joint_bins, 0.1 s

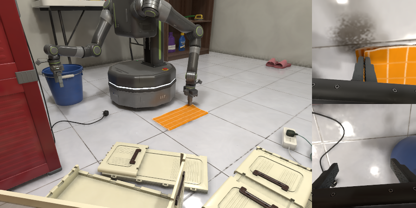R joints 37 -9 66 -5 -102 13, 581 -95 230, 0 0 -100, 0 -100 0, 110. L joints -63 18 84 40 -31 136, -167 361 33, -8 -6 -100, 18 98 -7, 2. Torso joints 164. Camera 820 1244 634, -55 -72 -42, -79 61 -1

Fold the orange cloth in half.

128 128 128 128 128 128 255 128 128 125 134 131 124 0 128
